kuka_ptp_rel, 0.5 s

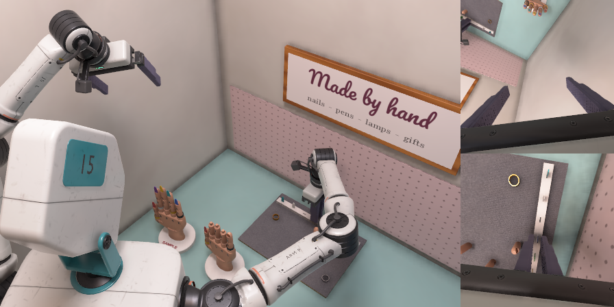R joints 94 57 -106 63 -82 80 -50, 532 -484 844, 0 0 -100, 81 -58 0, 16. L joints 151 2 -101 46 -60 97 -128, 496 15 1379, 56 -10 -82, -5 99 -15, 128. Torso joints 318. Base. Camera -338 -342 1930, 73 11 -68, 9 -99 -6

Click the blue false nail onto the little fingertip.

R: PTP_REL {A1 -0.06, A2 -0.09, A3 -0.02, A4 -0.11, A5 0.02, A6 0.00, A7 -0.05}
R: GRIP(0.0)
